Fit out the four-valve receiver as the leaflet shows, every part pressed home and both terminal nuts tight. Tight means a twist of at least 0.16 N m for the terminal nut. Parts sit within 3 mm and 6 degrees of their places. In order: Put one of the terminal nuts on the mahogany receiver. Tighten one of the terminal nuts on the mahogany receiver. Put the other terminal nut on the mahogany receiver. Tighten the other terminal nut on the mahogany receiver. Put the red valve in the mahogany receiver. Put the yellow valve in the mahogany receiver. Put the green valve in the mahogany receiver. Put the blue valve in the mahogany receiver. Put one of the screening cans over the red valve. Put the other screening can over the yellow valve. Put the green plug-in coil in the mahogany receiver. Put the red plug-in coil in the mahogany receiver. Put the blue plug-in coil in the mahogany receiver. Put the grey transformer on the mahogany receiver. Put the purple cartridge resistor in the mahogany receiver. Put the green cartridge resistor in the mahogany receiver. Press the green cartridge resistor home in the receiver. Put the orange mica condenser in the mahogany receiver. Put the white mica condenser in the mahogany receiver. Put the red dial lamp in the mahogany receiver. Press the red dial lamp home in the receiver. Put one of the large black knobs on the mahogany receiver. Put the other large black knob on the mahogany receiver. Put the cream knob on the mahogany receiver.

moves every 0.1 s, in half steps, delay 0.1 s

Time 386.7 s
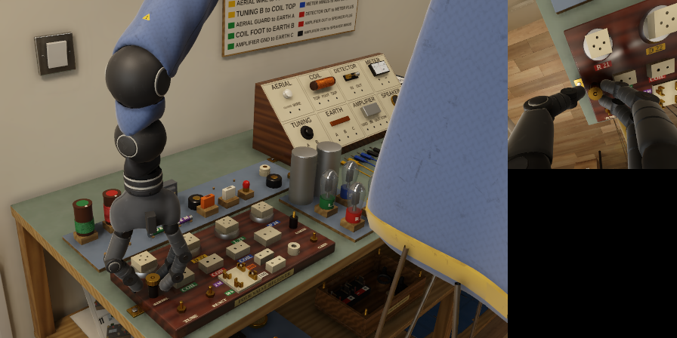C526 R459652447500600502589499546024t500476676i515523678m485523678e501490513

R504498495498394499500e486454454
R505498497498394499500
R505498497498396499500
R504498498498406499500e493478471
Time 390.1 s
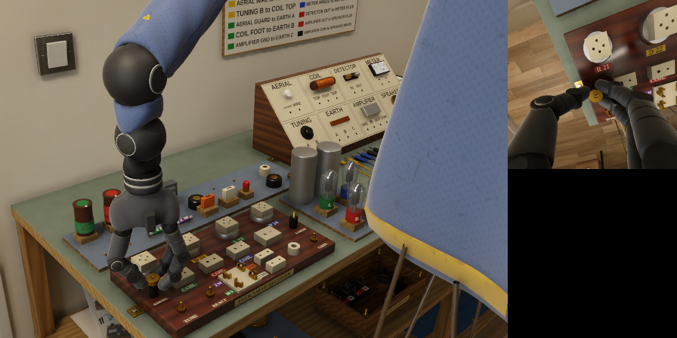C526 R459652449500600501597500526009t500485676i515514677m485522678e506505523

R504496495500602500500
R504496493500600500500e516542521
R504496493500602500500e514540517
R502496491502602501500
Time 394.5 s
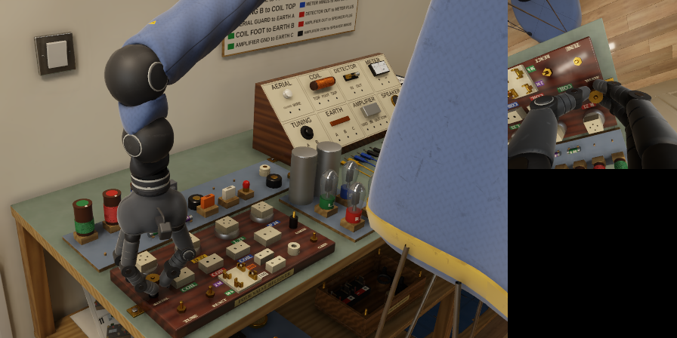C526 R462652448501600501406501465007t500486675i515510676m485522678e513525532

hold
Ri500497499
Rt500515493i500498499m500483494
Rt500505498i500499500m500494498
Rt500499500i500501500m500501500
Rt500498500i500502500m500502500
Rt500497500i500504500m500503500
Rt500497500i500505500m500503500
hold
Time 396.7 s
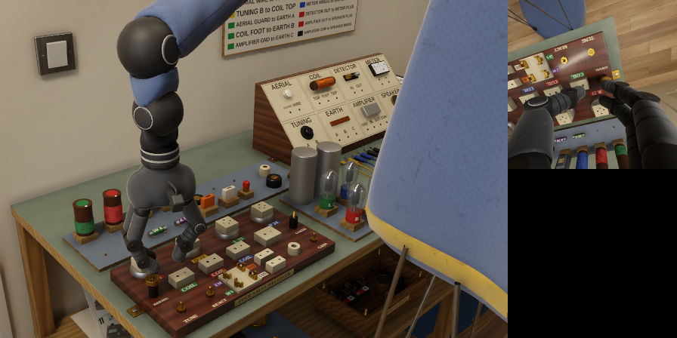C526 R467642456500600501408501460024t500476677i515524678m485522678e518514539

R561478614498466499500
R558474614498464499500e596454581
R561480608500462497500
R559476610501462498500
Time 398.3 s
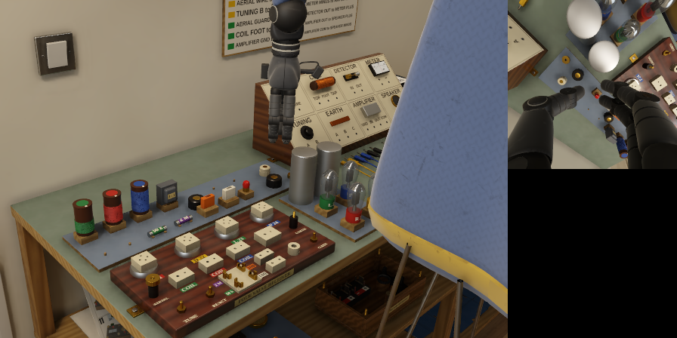C526 R520625553500600500498500400025t500475676i515524678m485523678e608483583

R536580569500484500500e531548510
R529586553503488500500e514554509
R518574531503492500500e509562508
R510554513e518566507
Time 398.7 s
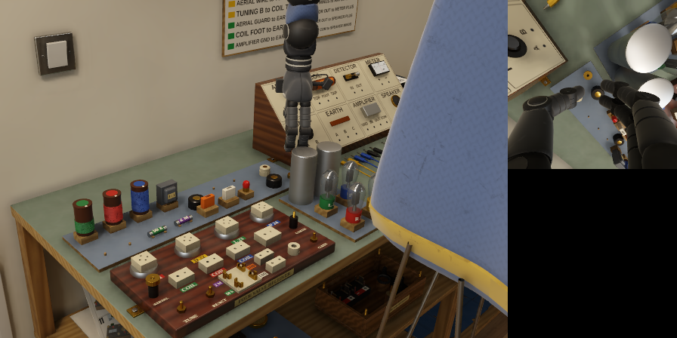C526 R528640570500600499512499401025t500475676i515523678m485523678e616492585

R505528504
hold
hold
R498498496502500501500
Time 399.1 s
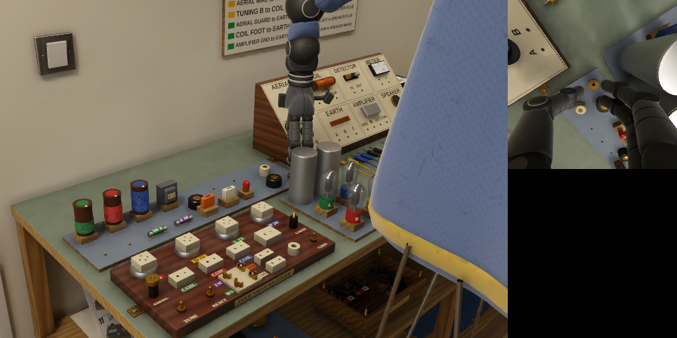C526 R530648573500600499514499401025t500475676i515523678m485523678e618500586

hold
hold
R500496497
hold
hold
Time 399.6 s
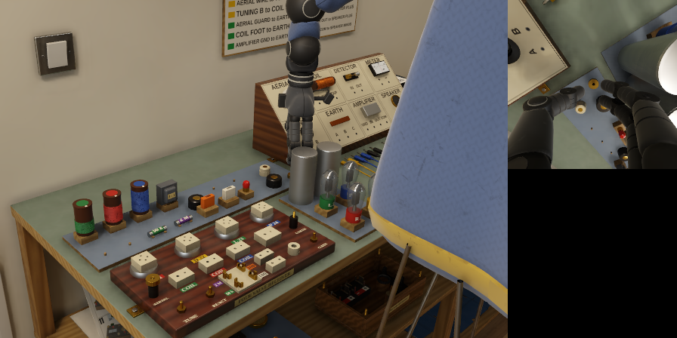C526 R530648572500600500514500401025t500475676i515523678m485523678e618500586

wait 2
R498516496e502534501
R497536495
R500546494
R495542496e492544501
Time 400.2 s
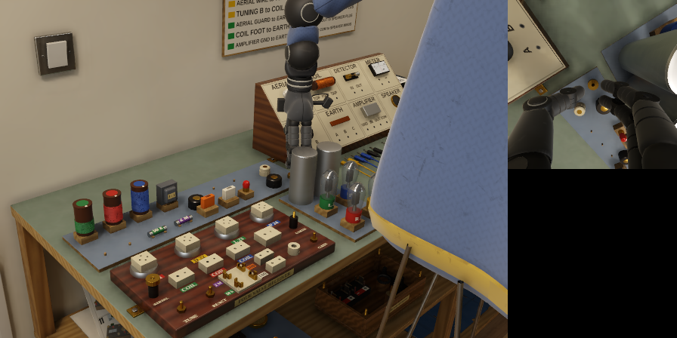C526 R530652572500600500514500401025t500475676i515523678m485523678e618505586

R498532496e497538500
R501518496
R500510497
R500508497
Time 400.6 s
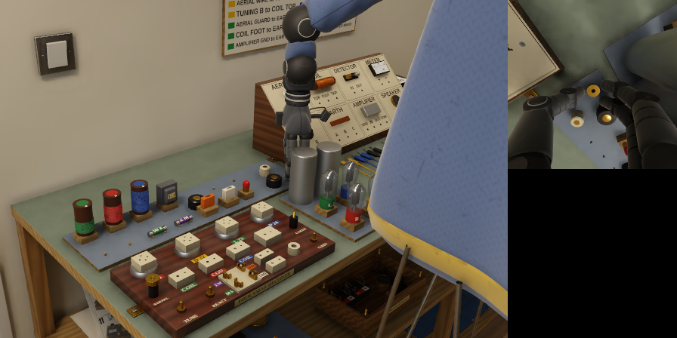C526 R529659572500600500514500401025t500475676i515523678m485523678e617511586

R500506497
hold
hold
Rt500504500i500495500m500496500
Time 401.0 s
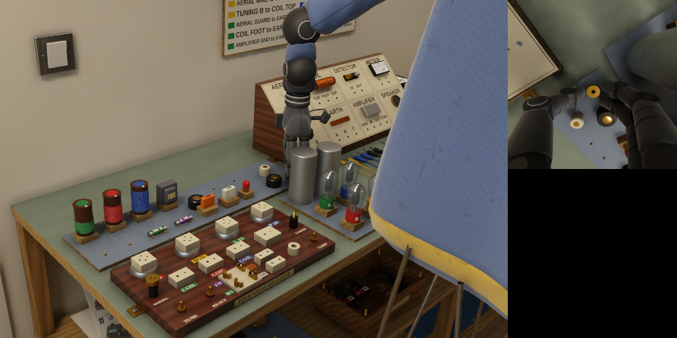C526 R529660572500600500514500401025t500475676i515524678m485523678e616511586

hold
Rt500504500m500496500
Rt500505500i500495500m500496500
Ri500495500m500496500
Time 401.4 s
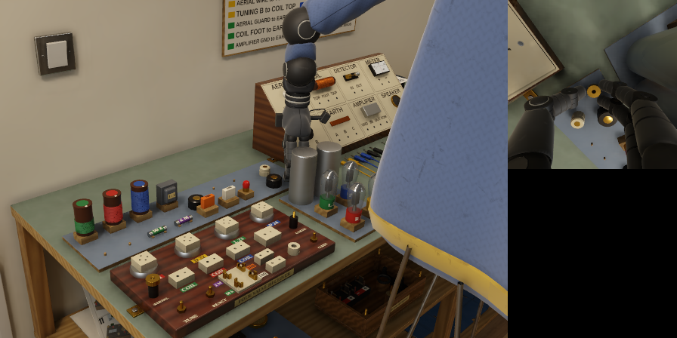C526 R529660572500600501514501401019t500477677i515520678m485519678e616511586

Rt500505500i500495500m500496500
Rt500501500i500500499m500496500
Rm500495500
Rm500495500
Rm500495500
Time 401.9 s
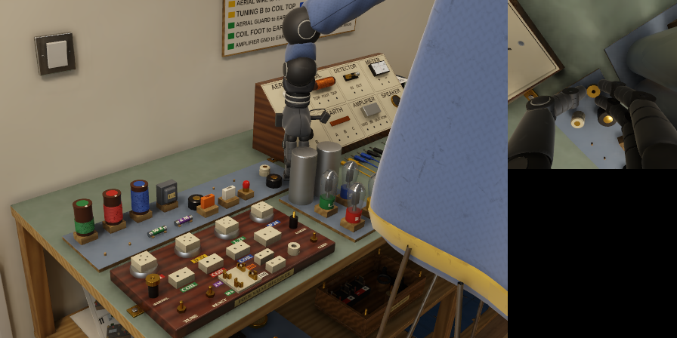C526 R529660572500600501514501401015t500478677i515519678m485515678e616511586

Rt500504499i500498500m500498499
Rt500509497i500495499m500496498
Rt500513495i500492497m500493496
Rm500493497
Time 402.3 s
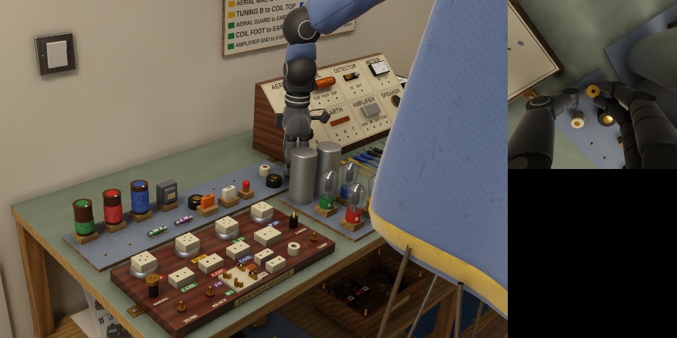C526 R529660572500600501514501401014t500479677i515518678m485513678e616511586

Ri500492497
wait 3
R502502494
hold
hold
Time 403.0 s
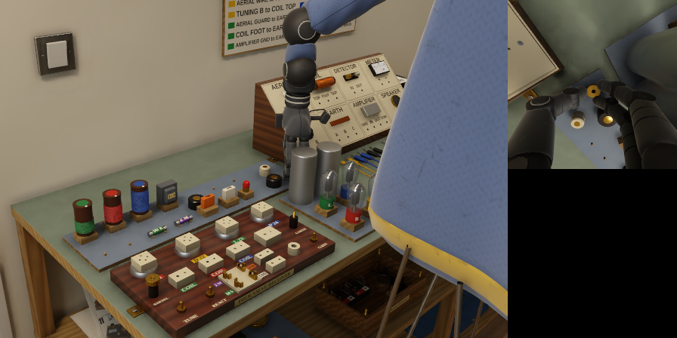C526 R529660572500600501514501401011t500480676i515517677m485512677e616511586

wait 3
R502500494
R502496494
R503490497
R501486498
R500484497
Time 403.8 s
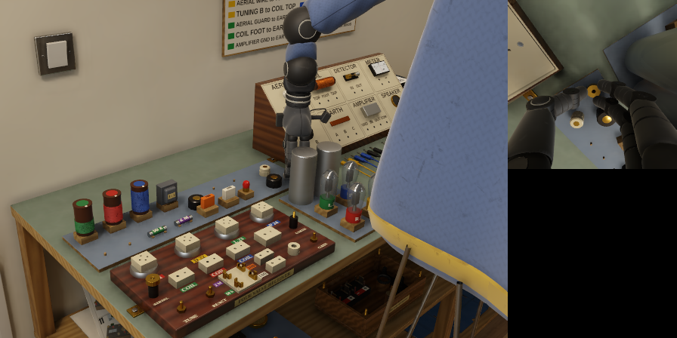C526 R529659572500600500514500401011t500480676i515517677m485512677e617511586

R501482496
R500480497
R500478497
R500478497
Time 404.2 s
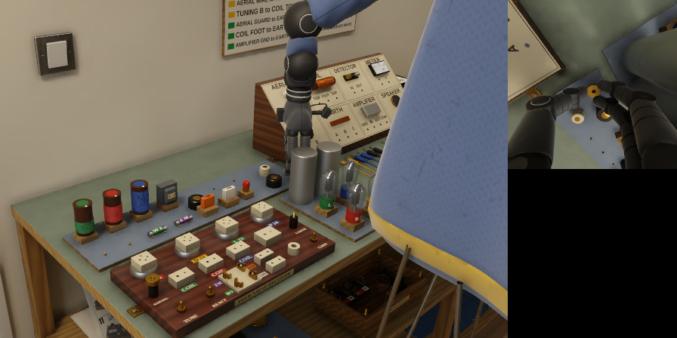C526 R529656572500600500514500401011t500480676i515517677m485512677e618510586

R500480497
R500486497
R500492497
hold
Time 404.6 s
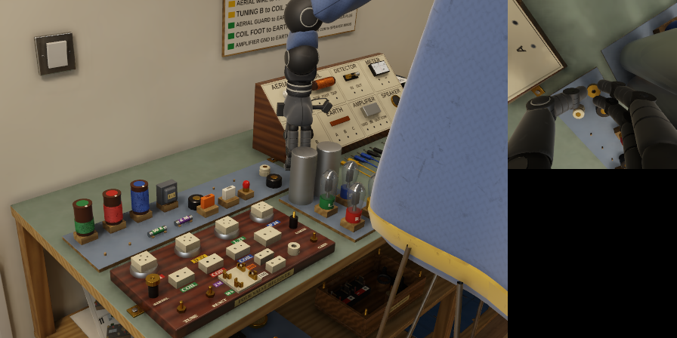C526 R529653572500600500514500401011t500480676i515517677m485512677e619508586

hold
R499474492500498500500
R499448486e506470500
R498420475501494498500
R498402459501490498500
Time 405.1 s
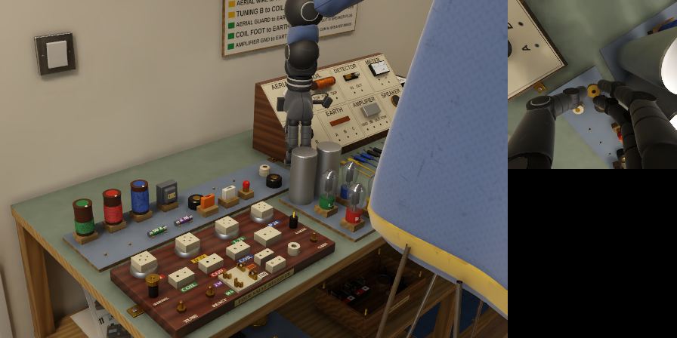C526 R529648571499600500515500401011t500480676i515517677m485512677e620504586

R498396443498486499500
R495398428498480499500e495444493
R493426405500470497500e471456494
R493460384498460496500e450474494
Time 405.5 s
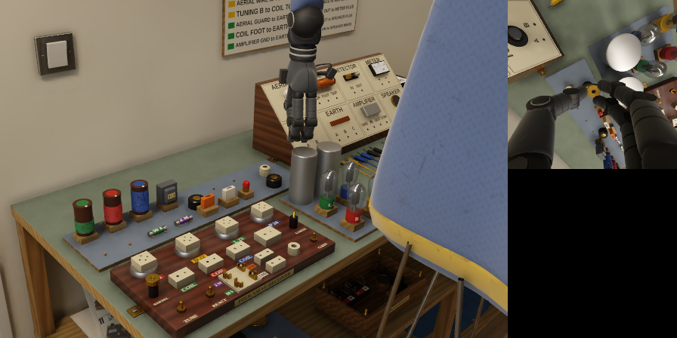C526 R528627560499600500525500403011t500481676i515517677m485512677e621492585

R491494374498454496500e431494495
R489520376498452496500e419512494
R492542379500456497500e410530492
R493556387498460499500e410540489
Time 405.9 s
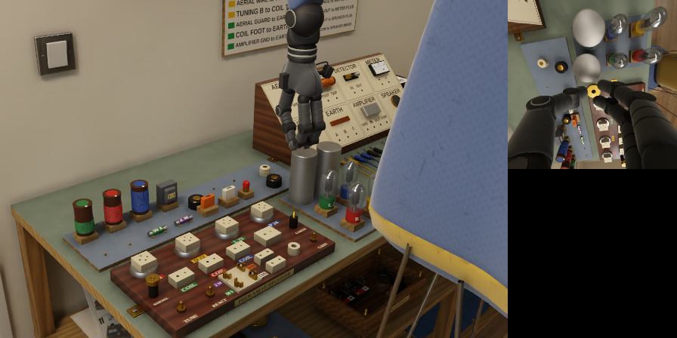C526 R526624535501600500555500416011t500481676i515517677m485512677e606490584

R494564398498468499500
R495562412498474499500
R497554435497484500500
R499540460499492502500
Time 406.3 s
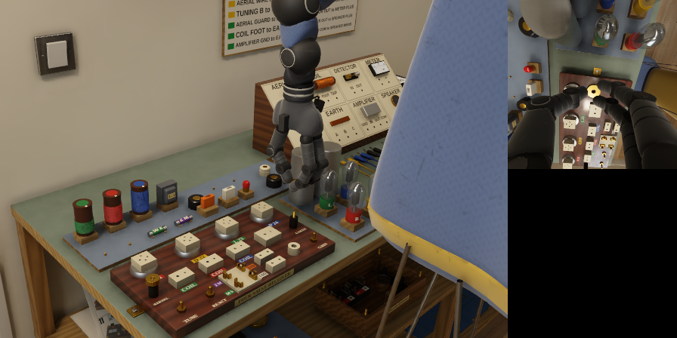C526 R525638513503600501574498433011t500481676i515517677m485512677e586499581

R501522480
hold
hold
Rt500510497i500491497
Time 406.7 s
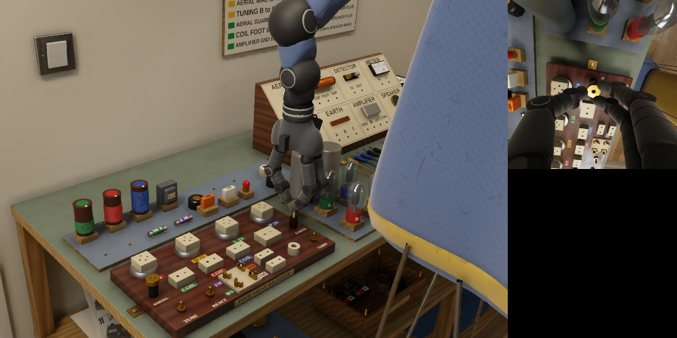C526 R525644508502600500576499435011t500481676i515518677m485512677e581505580

hold
hold
hold
hold
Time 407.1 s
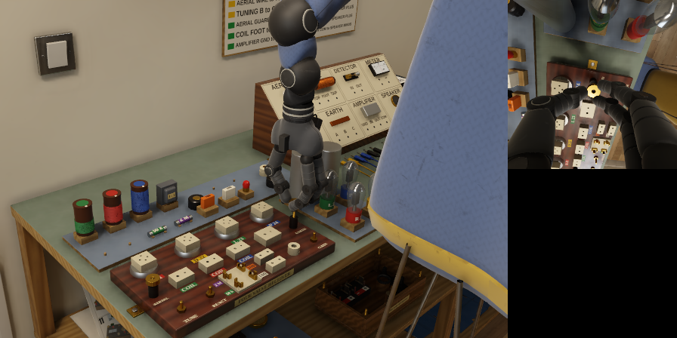C526 R524644508502600500576499435011t500480676i515517677m485512677e581505580

hold
R500498497
R500500497
R500504497503500500500
R500506497
R500506497
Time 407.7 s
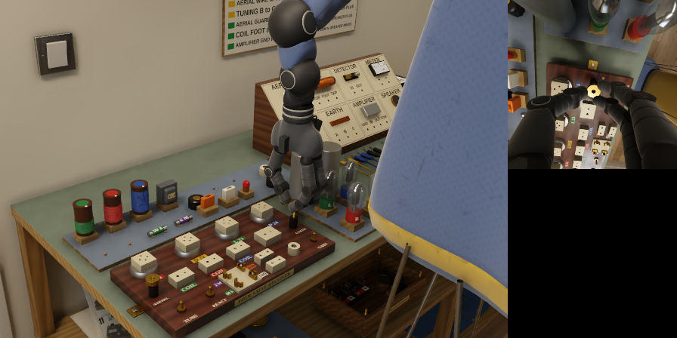C526 R524645508502600501576499435011t500480676i515517677m485512677e581505580

R501506496
R501508496
R500508497
R501506498
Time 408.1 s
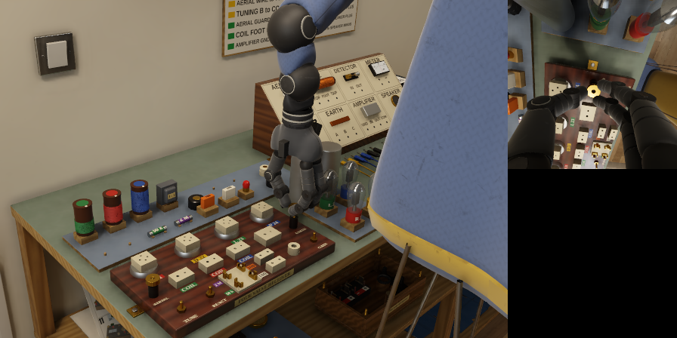C526 R524647508502600501576499435011t500480676i515517677m485512677e580507580

R501506498
R500508497
R498508499
R498504499
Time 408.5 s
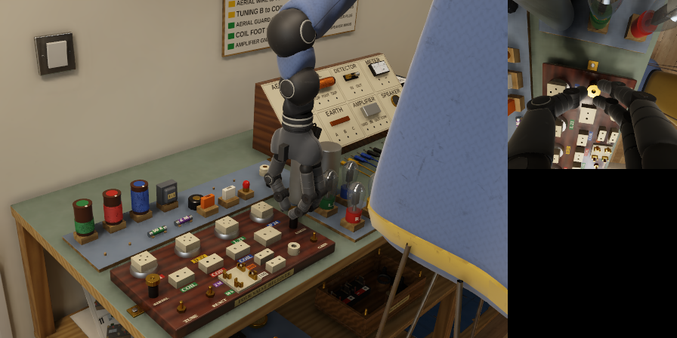C526 R525649508502600501576499435011t500481676i515518677m485512677e580509580

hold
R498500499
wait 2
R500500500500540500500i500489496e510502503
R500500500502578501500
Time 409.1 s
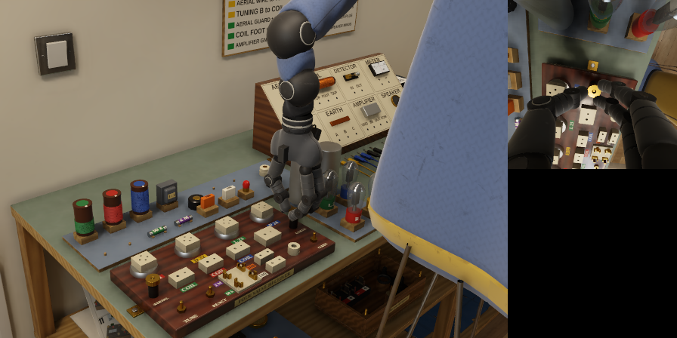C526 R525649508502600501576499435011t500481676i515518677m485512678e580509580

R503498500504594501500
R503500500503596500500e516520503
R501500498503596500500
R503500497503596500500
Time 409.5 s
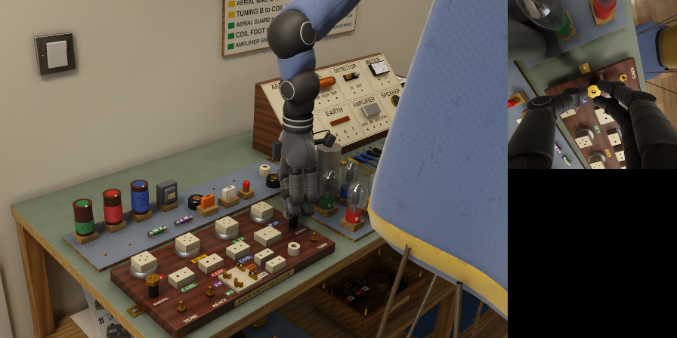C526 R525649508502600501523500403011t500481676i515517677m485512678e582512580

R503500497504596501500e516520506
R503498497504596501500
R504498495503596500500e515514504
R504500495502594501500
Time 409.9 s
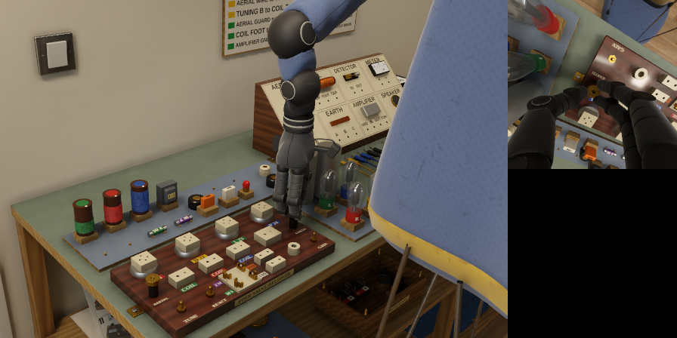C526 R525649508502600502453502412011t500481676i515517677m485512677e585516581

R502500494502594501500
R502500494503596500500e513518503
R502500494503596500500i500492497m500494498
R501500493503594500500e512518502
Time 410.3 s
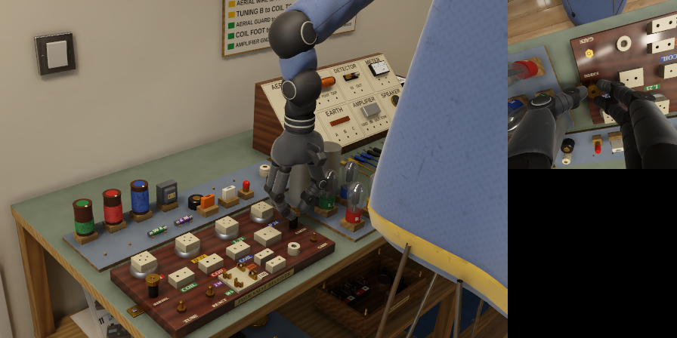C526 R526649508502600501407503464011t500480676i515516677m485512677e587519581

R502500491503594500500
R499498492504596501500e509516502
R499498492503584503500
R499500492502548501500
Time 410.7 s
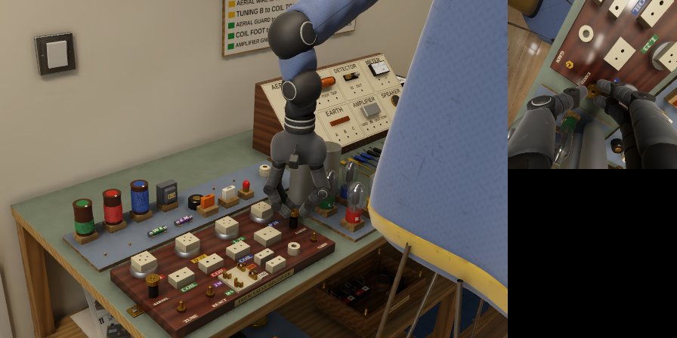C526 R526649508503600501403502526011t500481676i515516677m485513678e588523581

hold
hold
R500498497500500500500
hold
hold
